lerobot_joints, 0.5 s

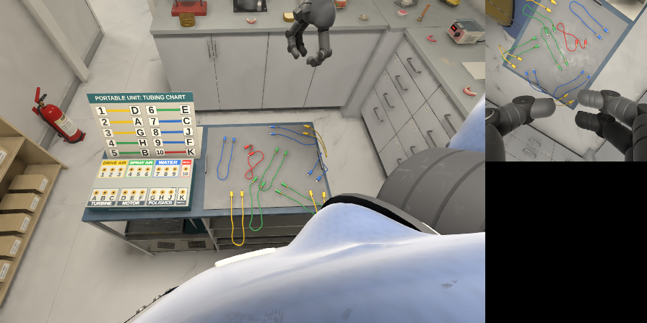R joints 137 65 -137 115 -79 20 128, 620 -487 454, -6 8 -100, 99 11 -5, 25, tips 0 -25 159, 15 22 160, -15 22 160. Torso joints 919. Base. Head -25 58. Camera 118 -39 900, 47 -22 -85, -43 -90 0
{"j1.pos": 136.7, "j2.pos": 64.7, "j3.pos": -136.7, "j4.pos": 114.8, "j5.pos": -78.7, "j6.pos": 20.4, "j7.pos": 128.0, "grip.pos": 16, "thumb_x.pos": 0.0, "thumb_y.pos": -24.5, "thumb_z.pos": 158.8, "index_x.pos": 15.2, "index_y.pos": 22.5, "index_z.pos": 160.2, "middle_x.pos": -15.2, "middle_y.pos": 22.5, "middle_z.pos": 160.2, "t1.pos": 919.3, "forward.pos": 0.0, "left.pos": 0.0, "turn_left.pos": 0.0, "pan.pos": -25.3, "tilt.pos": 58.3}

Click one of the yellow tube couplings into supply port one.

{"j1.pos": 136.1, "j2.pos": 72.4, "j3.pos": -141.5, "j4.pos": 104.4, "j5.pos": -81.5, "j6.pos": 16.2, "j7.pos": 127.7, "grip.pos": 16, "thumb_x.pos": 0.0, "thumb_y.pos": -24.4, "thumb_z.pos": 158.9, "index_x.pos": 15.2, "index_y.pos": 21.8, "index_z.pos": 160.2, "middle_x.pos": -15.2, "middle_y.pos": 21.8, "middle_z.pos": 160.2, "t1.pos": 919.6, "forward.pos": 0.0, "left.pos": 0.0, "turn_left.pos": 0.0, "pan.pos": -25.2, "tilt.pos": 58.2}
